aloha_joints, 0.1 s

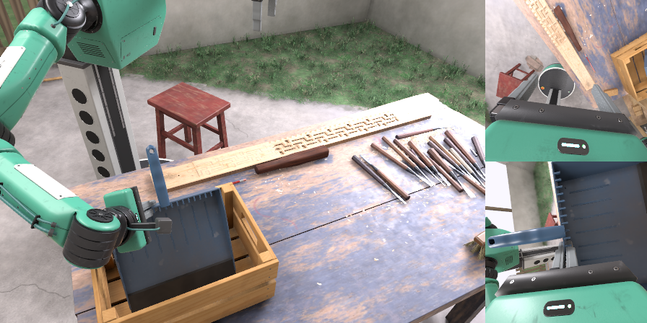R joints 40 71 -37 64 129 -107 -36, 508 -559 228, -12 83 -55, 44 -45 -78, 3. L joints 114 9 -91 79 113 -97 71, 576 -47 472, 0 0 -100, 0 -100 0, 110. Torso joints 646. Camera 870 -968 798, -27 71 -65, 93 36 1
[1.991, 0.164, -1.591, 1.378, 1.969, -1.695, 1.237, 1.00, 0.691, 1.234, -0.638, 1.123, 2.247, -1.860, -0.636, 0.03, 0.646]

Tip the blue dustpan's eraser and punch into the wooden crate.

[1.991, 0.164, -1.591, 1.378, 1.969, -1.695, 1.237, 1.00, 0.688, 1.237, -0.636, 1.127, 2.248, -1.856, -0.639, 0.00, 0.646]
